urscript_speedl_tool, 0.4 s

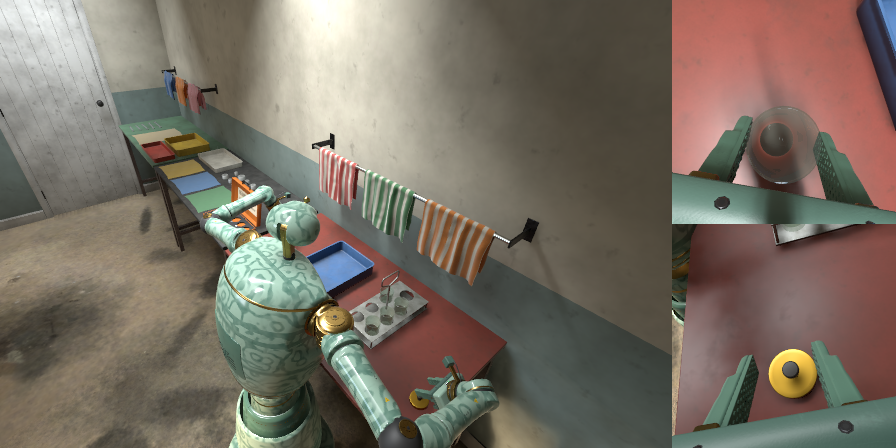R 297 995 605, -45 71 55, 78 0 63, 50. L -223 951 1447, 48 87 10, 21 0 -98, 57. Base. Camera 1084, 1 55 84, 100 -2 0

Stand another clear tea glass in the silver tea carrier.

speedl(in_tool([0.000, 0.000, 0.000, 0.00, 0.00, 0.00]), a=5) # right
rq_move(139) # right
speedl(in_tool([0.112, 0.163, -0.004, -0.18, -0.01, 0.34]), a=5) # left
rq_move(131) # left
set_base([0.000, 0.000, 0.000])
